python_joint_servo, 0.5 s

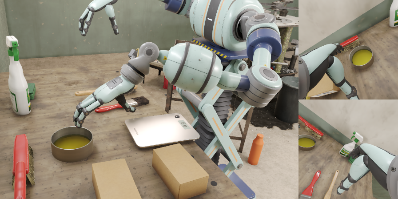R joints 107 14 -86 87 -110 88 -108, 598 23 282, 0 0 -100, 100 0 0, 96, tips 15 -12 123, 21 106 124, 4 106 125, -13 107 122. L joints 65 51 -53 88 55 -72 36, 668 342 118, 2 -7 -100, -100 -10 -1, 96, tips 15 36 106, 21 -130 107, 4 -131 108, -13 -131 104. Torso joints 411. Camera 858 1012 532, -39 -81 -45, -91 40 7
right.servo_j([1.875, 0.247, -1.498, 1.517, -1.914, 1.538, -1.878])
right.gripper.move(0.096)
right.move_thumb(0.015, -0.012, 0.123)
right.move_index(0.021, 0.106, 0.124)
right.move_middle(0.004, 0.106, 0.125)
right.move_ring(-0.013, 0.107, 0.122)
left.servo_j([1.137, 0.895, -0.922, 1.528, 0.956, -1.254, 0.631])
left.gripper.move(0.096)
left.move_thumb(0.015, 0.036, 0.106)
left.move_index(0.021, -0.130, 0.107)
left.move_middle(0.004, -0.131, 0.108)
left.move_ring(-0.013, -0.131, 0.104)
torso.move(0.411)

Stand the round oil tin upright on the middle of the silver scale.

right.servo_j([1.876, 0.246, -1.497, 1.516, -1.913, 1.539, -1.879])
left.servo_j([1.254, 0.855, -1.068, 1.473, 0.916, -1.222, 0.647])
left.move_thumb(0.015, 0.036, 0.107)
torso.move(0.410)
